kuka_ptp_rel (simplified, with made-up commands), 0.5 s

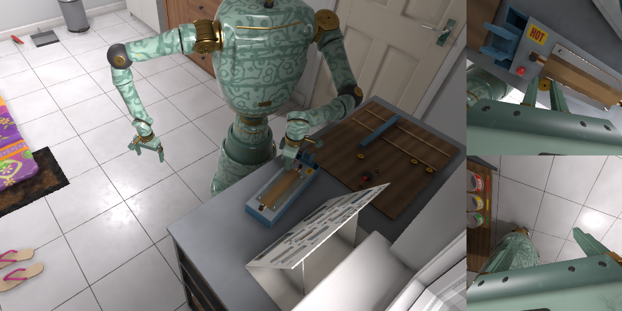R joints -24 85 -50 98 43 -17 88, 103 -523 682, 0 0 -100, -56 -83 0, 110. L joints 67 9 -74 86 101 -120 163, 456 2 890, 0 1 -100, 77 -63 0, 23. Torso joints 345. Base. Camera 1175 -427 1798, -65 19 -73, 24 97 3

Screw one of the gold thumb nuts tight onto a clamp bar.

R: PTP_REL {A1 0.00, A2 0.01, A3 0.02, A4 0.05, A5 -0.02, A6 -0.06, A7 0.06}
L: PTP_REL {A1 -0.92, A2 0.05, A3 0.04, A4 -0.68, A5 -1.51, A6 1.02, A7 -1.33}
L: GRIP(0.2)
